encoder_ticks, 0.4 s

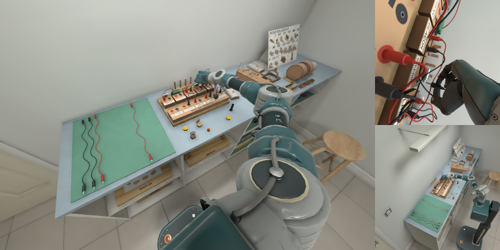R joints 63 65 -76 52 139 -16 -126, 693 -583 904, 64 -56 -53, 66 75 0, 1, tips 18 34 106, 19 56 108, 7 45 65, -10 42 57, -22 41 52. Torso joints 681. Base. Head -36 52. Camera 115 -50 1396, 50 -36 -79, -58 -81 0
2763,2782,1181,2643,3626,1867,620,1,18,34,106,19,56,108,7,45,65,-10,42,57,-22,41,52,681,0,0,2048,1643,2635

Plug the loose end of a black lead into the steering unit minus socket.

2752,2770,1203,2631,3600,1862,632,0,18,38,105,20,53,106,7,45,65,-10,42,58,-22,41,53,682,0,0,2048,1643,2636
